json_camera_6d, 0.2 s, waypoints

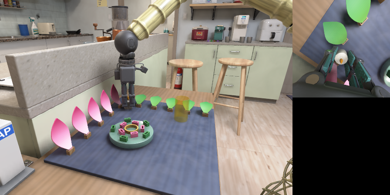R -75 12 749, -1 93 37, 13 36 -92, 32. Base. Camera 331, 1 -93 -37
{"arm": {"position": [-0.075, 0.012, 0.749], "rotation": [0.991, -0.043, 0.126, 0.133, 0.364, -0.922], "gripper": 0.032}, "base": [0.000, 0.000, 0.000]}

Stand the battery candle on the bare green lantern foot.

{"arm": {"position": [-0.073, 0.002, 0.725], "rotation": [0.995, -0.030, 0.094, 0.098, 0.365, -0.926], "gripper": 0.028}, "base": [0.000, 0.000, 0.000]}
